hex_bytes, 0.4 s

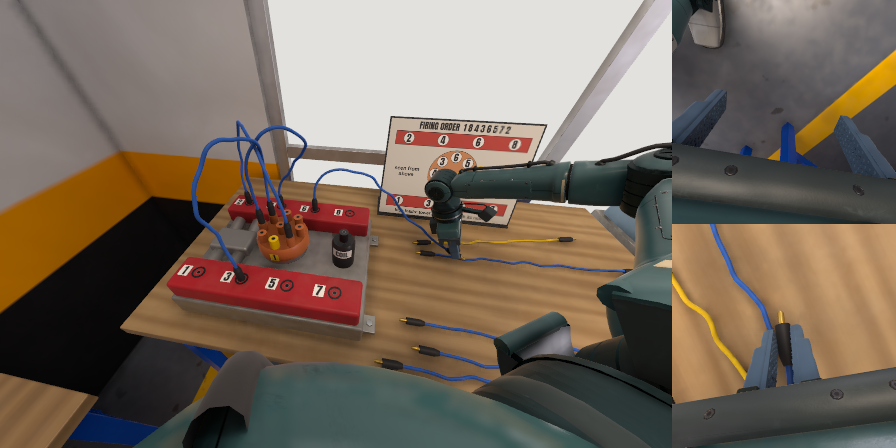R 327 473 397, 40 90 -18, -41 0 -91, 15. L -361 894 -189, 2 100 0, -94 2 -33, 110. Base. Head -20 43. Camera 1319, 0 68 73, 100 0 0

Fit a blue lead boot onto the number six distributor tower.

4B69B44028123137C4FF2800800800800800800000800800800800800
